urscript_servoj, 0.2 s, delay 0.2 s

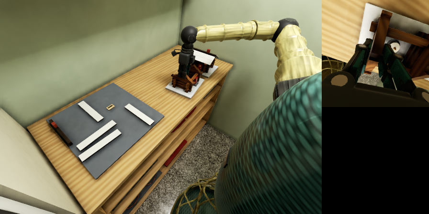R joints 142 86 37 124 -88 -87 40, 535 -481 127, 0 0 -100, -5 -100 0, 25. Torso joints 655. Base. Camera 285 261 639, 33 -61 -73, -87 -50 3
servoj([2.4821, 1.4959, 0.6382, 2.1709, -1.5362, -1.5249, 0.6948])
rq_move(198)
set_torso([0.655])
set_base([0.000, 0.000, 0.0000])

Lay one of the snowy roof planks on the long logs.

servoj([2.5126, 1.4322, 0.6691, 2.1593, -1.4586, -1.5443, 0.7207])
rq_move(192)
set_base([0.000, 0.000, -0.0002])
